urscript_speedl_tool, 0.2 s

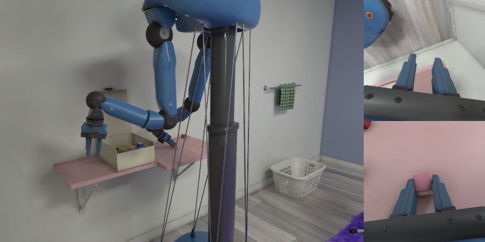R -73 526 1726, 59 67 45, 61 0 -79, 29. L -374 345 1028, -16 98 10, -98 -15 -13, 30. Base. Camera 556, 0 21 98, 100 1 0

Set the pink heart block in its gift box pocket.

speedl(in_tool([0.018, -0.002, -0.018, -0.01, -0.21, -0.02]), a=5) # right
rq_move(203) # right
speedl(in_tool([0.000, 0.000, 0.000, 0.00, 0.00, 0.00]), a=5) # left
rq_move(174) # left
set_base([0.000, 0.000, 0.00])
